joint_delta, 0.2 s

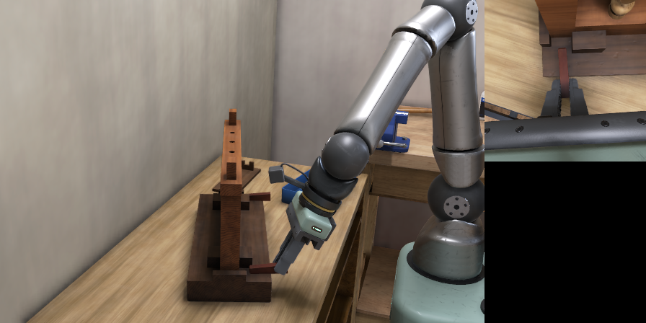R joints 2 8 60 129 -41 33 67, 332 327 59, 40 16 -90, 37 -93 0, 11. Torso joints 248. Base. Camera 134 1178 568, 29 -89 -34, -95 -31 2

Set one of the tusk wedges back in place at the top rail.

R510490507499520501481490
